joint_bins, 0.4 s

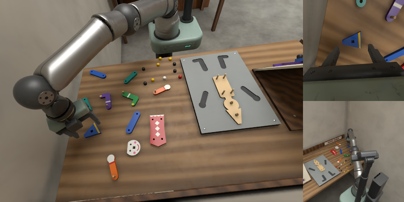R joints 32 67 -5 24 6 89 -64, 656 -387 56, 3 2 -100, -50 86 1, 75. Torso joints 382. Camera 853 -127 517, -51 -3 -86, 10 99 -9

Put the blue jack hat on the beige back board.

128 128 128 129 128 127 128 174 128
